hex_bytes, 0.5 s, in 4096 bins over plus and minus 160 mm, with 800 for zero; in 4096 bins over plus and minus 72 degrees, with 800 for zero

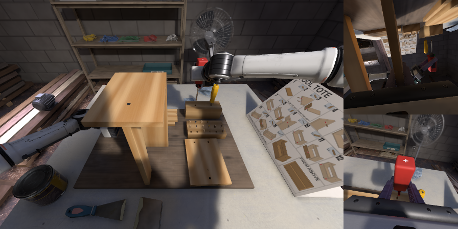R 129 295 564, -3 57 82, 100 0 3, 42. L -74 351 345, 100 0 0, 0 0 100, 15. Base. Head 0 43. Camera 528, 0 68 73, 100 0 0

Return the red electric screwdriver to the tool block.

7B680982E800800800C0F800800800800800800FFF800800800800800
